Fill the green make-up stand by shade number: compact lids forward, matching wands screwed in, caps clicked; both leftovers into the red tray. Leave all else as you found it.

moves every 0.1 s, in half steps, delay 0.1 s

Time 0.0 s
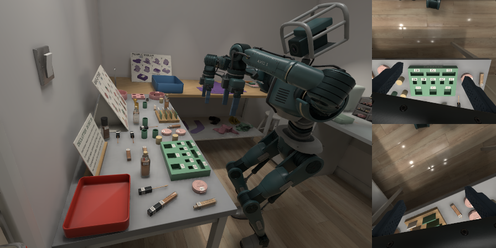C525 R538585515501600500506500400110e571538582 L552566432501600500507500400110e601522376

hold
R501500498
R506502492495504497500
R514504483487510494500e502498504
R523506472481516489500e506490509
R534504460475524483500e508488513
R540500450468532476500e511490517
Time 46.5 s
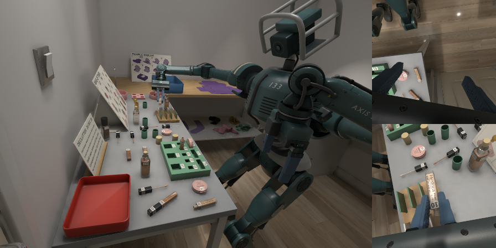C525 R473599526509575434401501488017e544552562 L566570347501600500495500400110e629538311

B500519499
B500514499
B500508500
hold
hold
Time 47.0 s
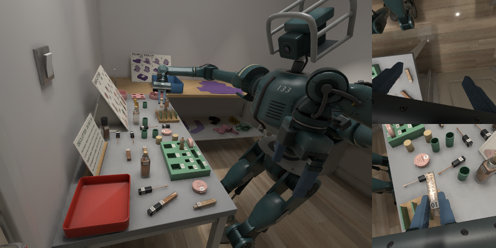C525 R475599519509575435401501489017e546552556 L568570339501600500495500400110e631538305

hold
hold
R502498497
R508492484505494503500
R516486465512484508500
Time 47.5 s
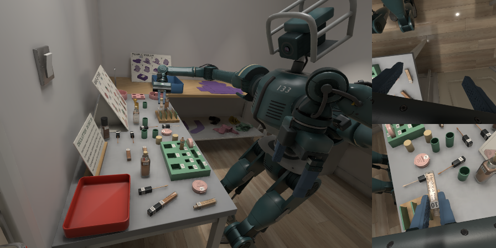C525 R476599518509576436401501487017e546552556 L568570339501600500495500400110e631538305

R526474440522474514500
R533466421528466516500
R538462415531464518500
R537460412531462518500
R537458412531462518500
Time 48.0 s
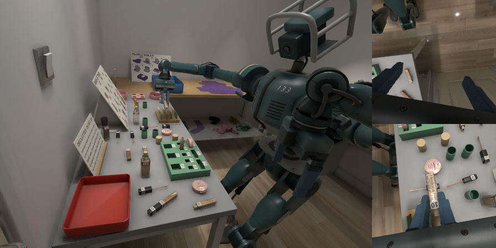C525 R485590498512591460410493457017e544549555 L568570339501600500495500400110e631538305

R537460412529462517500
R535462411528462519500e450480457 Le500500500
R535462411530462520500
R534470410528462523500
R534480405525462524500
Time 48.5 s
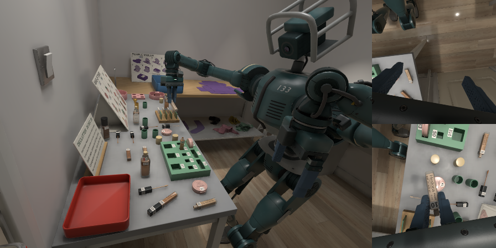C525 R494580476504599487430494429017e530544542 L568570339501600500495500400110e631538305

R534490402523462527500
R534500402519462529500e451478419
R532512401514462533500
R530520400511462534500
R530530400508462534500
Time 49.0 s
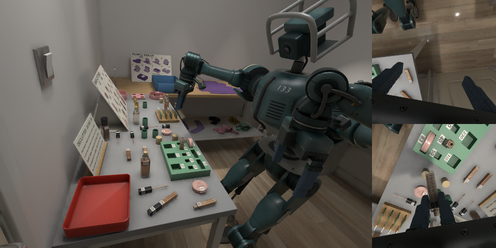C525 R504581446474596502465493407017e517540519 L568570339501600500495500400110e631538305

R530536400506462535500
R530540400503462536500
R529538402503462536500e485502403
R531538403504462537500e492500396
R532536401504462537500e499506393
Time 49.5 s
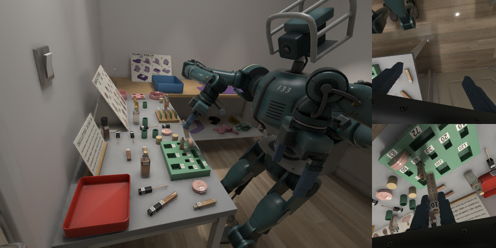C525 R511590422447584493499492400017e511541492 L568570339501600500495500400110e630539305

R532538401504464534500e508512390
R530542407505466532500e513514401
R521544437502476523500e514516428
R508542469501488510500e508520467
R501526491501496503500
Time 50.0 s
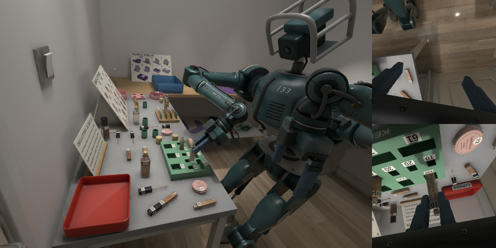C525 R519600400430568478528498404017e514545471 L568569339501600500495500400110e631538305

hold
R498498499500500500500
hold
R499500502
R499504502
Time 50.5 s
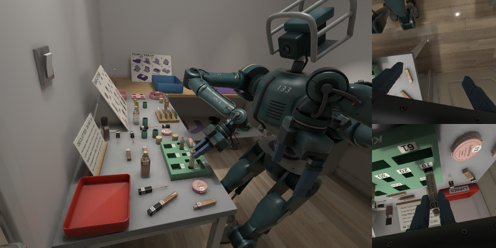C525 R519603400430567478529499404017e514546470 L568570339501600500495500400110e631538305

R501506503
R499508502
R499510502
R500512500
R502512501
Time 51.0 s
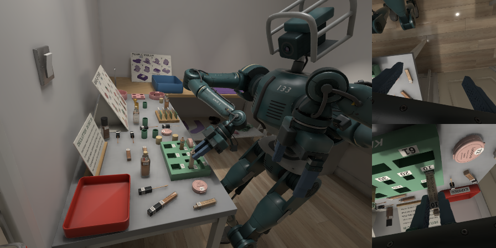C525 R519606400430567478529499404017e514548470 L568570339501600500495500400110e631538305

R502510501
R500510500
R500510500
R500510500
R500512500
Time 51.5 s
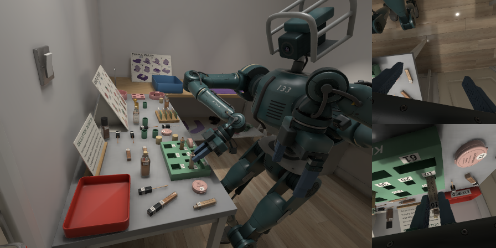C525 R519608400430567478529499404017e514549470 L568570339501600500495500400110e631538305

R500512500
R501510498
R501510498
R500506500
hold
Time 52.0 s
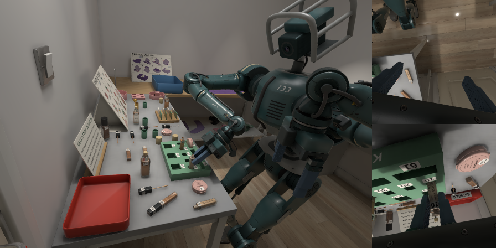C525 R519611400430567478529499404017e515551470 L568570339501600500495500400110e631538305

hold
R500500500502500501510
R500500500502500501507
R500500500500500500500
hold
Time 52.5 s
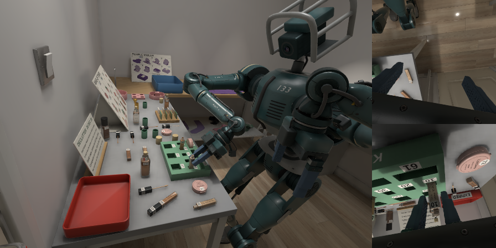C525 R519611400429567478529499404024e515551470 L568570339501600500495500400110e631538305

R500490500
R500472500
R499446502e494464508
R496418507e495450518
R483414522501500498500e491444542
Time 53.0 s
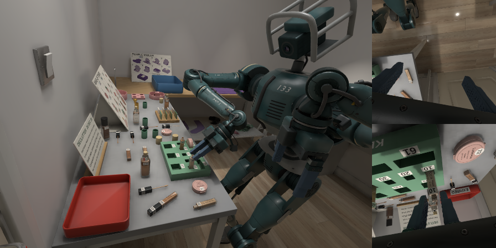C525 R519600401429567478529499404024e514544472 L568570339501600500495500400110e631538305

R462436547502500494500
R445462569503502492526
R437486580504502491500
R436498582503500492500e502490619
R437502583503500492500
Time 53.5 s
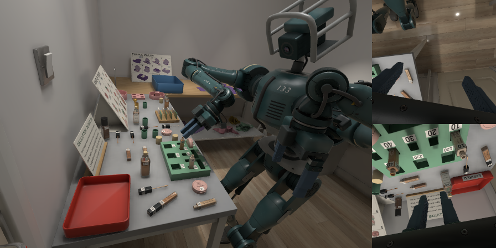C525 R504590418434572480529499404024e512538498 L568570339501600500495500400110e631538305

R436502585504500491500
R435502584502500489500
R435502584502502489500
R437502583503502492500e537498585
R435502584503500492500
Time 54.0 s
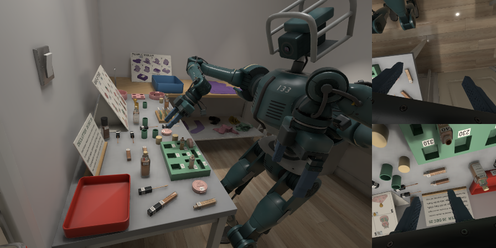C525 R485591443441579482529499404050e520538526 L568570339501600500495500400110e631539305

R436502585504500491500
R436500585504502491500
R436502582504502491500
R436502582503500492500e529502539
R436502585503500492500e527498532
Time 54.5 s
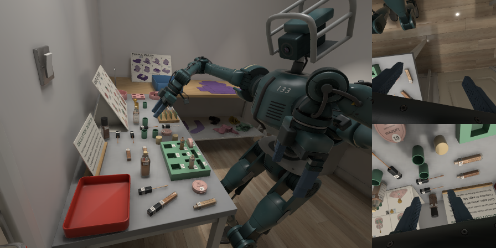C525 R467591466448584485528500404050e529540541 L568569339501600500495500400110e631538305

R436502585504500491500
R437502583504500491500
R437500583503500492500
R436500585503502492500
R436502585504502491500
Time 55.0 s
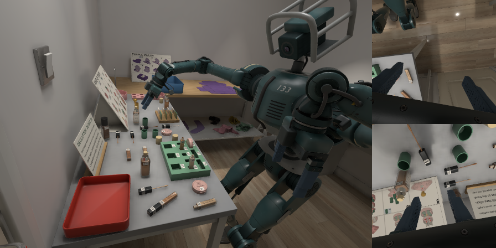C525 R450592489456589487527500404050e532541544 L568570339501600500495500400110e631538305

R437506580504500491500e488496485
R450516565503500492500
R470526538
R489528517
hold
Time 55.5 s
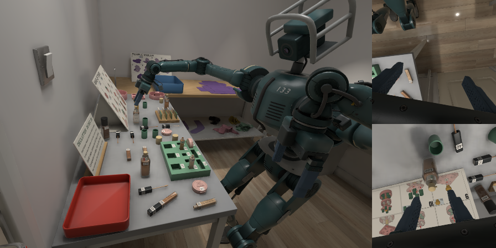C525 R441597501460591489528500404050e530542541 L568570339501600500495500400110e630539305

hold
hold
R499508497
R501518496
R499528497
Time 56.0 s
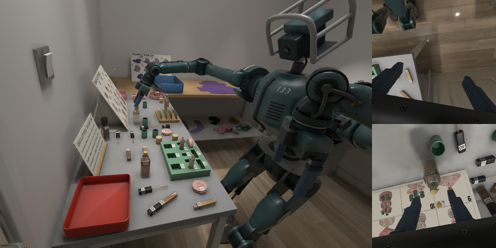C525 R441599500460591489527500404050e529543541 L568570339501600500495500400110e630539305

R498534499
R500540500
R500540500
R500540500
R500536500
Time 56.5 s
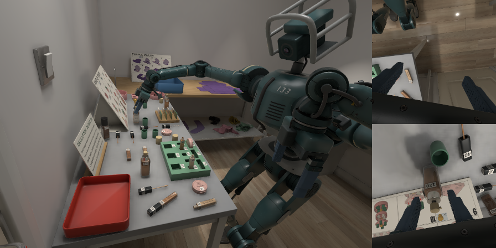C525 R441610500460591489527500404050e529546541 L568570339501600500495500400110e630539305

R502526501
R500512500
hold
hold
R501500498498500499478
hold
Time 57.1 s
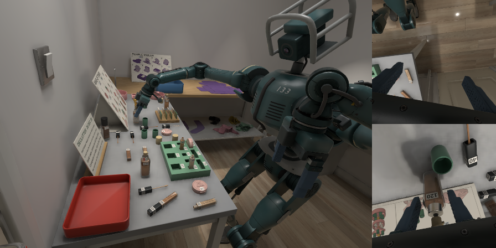C525 R441613500460591488527500404050e529548541 L568570339501600500495500400110e630539305

R500500500
hold
hold
hold
R500500500502500501493
hold
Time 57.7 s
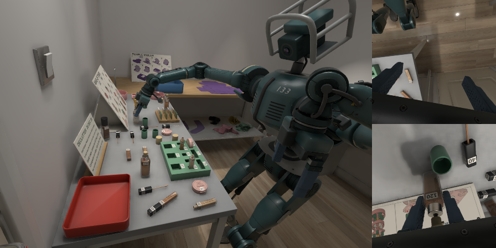C525 R441613500460591488527500404034e529548541 L568570339501600500495500400110e630539305

hold
hold
R500490500
R500478500
R500460500
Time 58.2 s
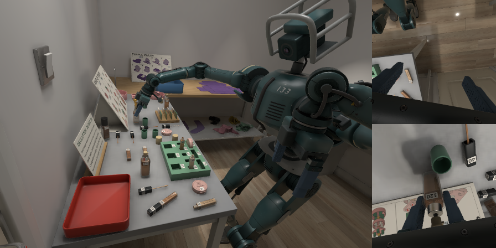C525 R441610500460591489527500404034e529547541 L568570339501600500495500400110e630539305

R500450500
R500456500e500480500
R500470500
hold
R500496500
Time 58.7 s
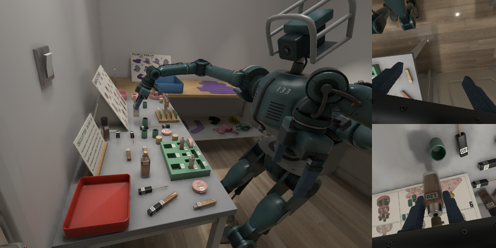C525 R441602500460591489527500404034e529544541 L568570339501600500495500400110e630539305

hold
hold
R504486491500496500500
R513474477500490500500
R530478448500478500500
R545488422498466499500
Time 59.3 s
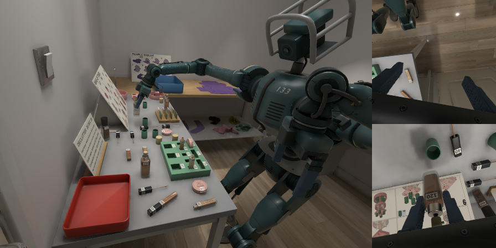C525 R444598495461591485535500406034e530543542 L568570339501600500495500400110e630539305

R554496408499460497500
R555498407501458498500e492492490
R555500407500458500500
R555500407498460499500
R558500406498460499500
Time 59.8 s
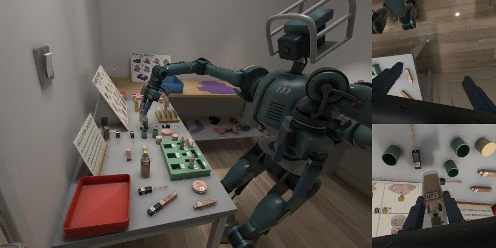C525 R460598467471591471570499429034e528542539 L568570339501600500495500400110e630539305

R557500408500458500500
R557498408500458500500e478496468
R557500408498460499500e475492462
R557500408498460499500
R555500410500460500500
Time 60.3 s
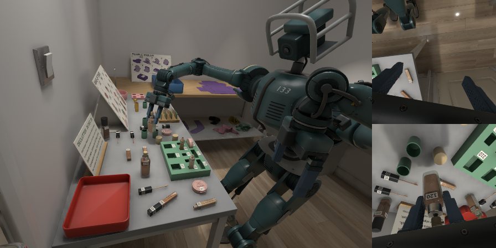C525 R474598445483591462590499457034e522542530 L568570339501600500495500400110e630539305

R557498411500460500500
R557498411500460500500e474496445
R558500409499458502500e475498440
R555500410498460499500e477502437
R557498411498460499500e479502431
